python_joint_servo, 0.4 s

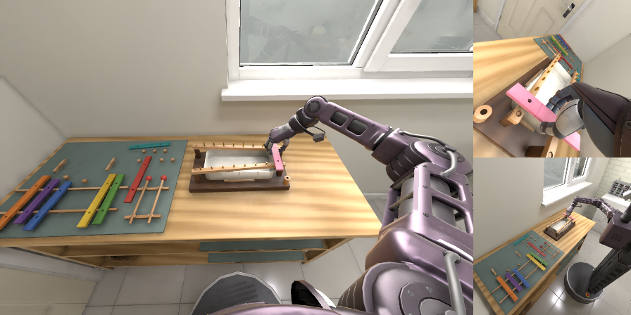R joints 77 62 -78 85 114 -68 -65, 508 -258 125, 8 -2 -100, 19 98 -1, 21, tips 12 21 105, 20 55 105, 5 56 105, -9 36 47, -18 35 43. Torso joints 609. Base. Head -13 47. Camera 128 -21 550, 66 -15 -73, -22 -97 0
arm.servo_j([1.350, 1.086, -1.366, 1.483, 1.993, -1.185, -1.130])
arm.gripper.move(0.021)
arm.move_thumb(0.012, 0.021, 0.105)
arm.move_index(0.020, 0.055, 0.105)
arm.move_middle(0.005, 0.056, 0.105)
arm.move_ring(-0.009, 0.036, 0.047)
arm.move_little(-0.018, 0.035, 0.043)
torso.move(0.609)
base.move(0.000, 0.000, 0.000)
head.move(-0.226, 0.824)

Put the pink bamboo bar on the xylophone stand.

arm.servo_j([1.344, 1.059, -1.369, 1.433, 2.010, -1.215, -1.140])
arm.gripper.move(0.007)
arm.move_thumb(0.013, 0.035, 0.102)
arm.move_index(0.019, 0.049, 0.103)
arm.move_middle(0.005, 0.050, 0.103)
arm.move_little(-0.018, 0.035, 0.042)
head.move(-0.225, 0.824)
